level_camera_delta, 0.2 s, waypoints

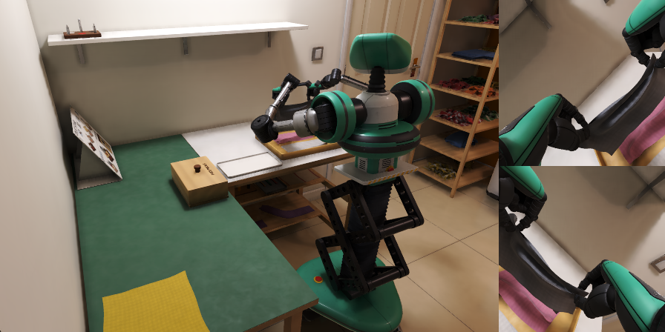R 341 587 1875, -10 97 21, -58 -23 78, 0, tips 15 39 124, 18 53 125, 7 45 63, -10 43 56, -22 42 51. L 169 584 1796, -11 97 21, 25 23 -94, 0, tips 16 -40 124, 18 -54 125, 7 -45 63, -10 -43 56, -22 -42 51. Base. Camera 815, 0 47 88, 100 0 0

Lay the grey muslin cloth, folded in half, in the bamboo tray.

R496510521499500500500t502514495i501486494m500500500r500500500l500500500 L496507520499500500501t500485495i501516494m500500500r500500500l500500500 B500500500
